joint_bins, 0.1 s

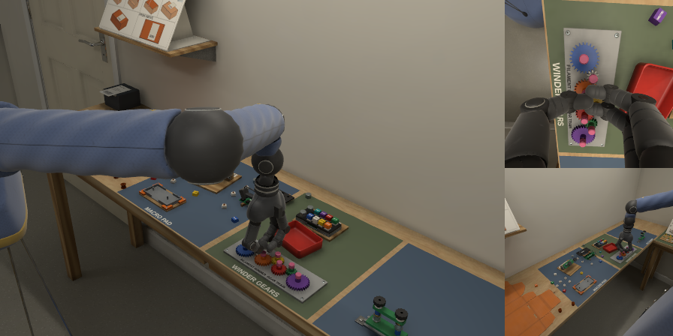R joints 107 49 -120 109 -71 5 128, 719 -338 845, 0 0 -100, 94 34 0, 0, tips 0 -5 153, 15 4 157, -15 4 158. Torso joints 646. Base. Camera 223 -1321 1699, 37 79 -49, 91 -42 1

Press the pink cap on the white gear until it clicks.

128 126 128 128 128 128 118 0 128 125 130 128 130 129 128 130 129 128 128 128 128
